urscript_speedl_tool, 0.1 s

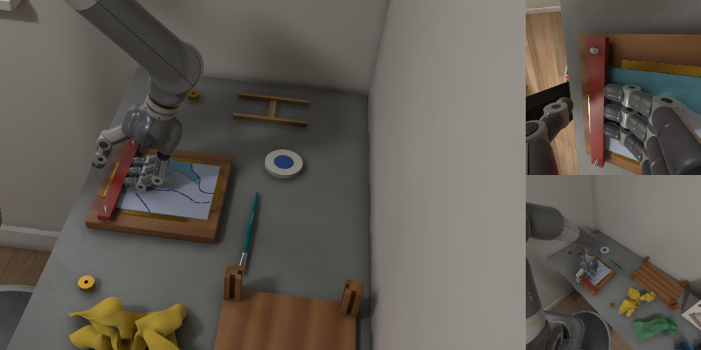R -203 870 895, -34 94 2, 93 34 -11, 45, tips 0 -72 177, 30 -4 168, 0 -4 168, -30 -4 168. Base. Camera 905, 4 69 72, 100 -6 0

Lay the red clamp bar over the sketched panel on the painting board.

speedl(in_tool([0.000, -0.029, -0.065, 0.00, 0.00, 0.00]), a=5)
rq_move(181)
set_thumb([0.000, 0.000, 0.000])
set_index([0.000, 0.010, 0.001])
set_middle([0.000, 0.000, 0.000])
set_ring([0.000, 0.000, 0.000])
set_base([0.000, 0.000, 0.00])
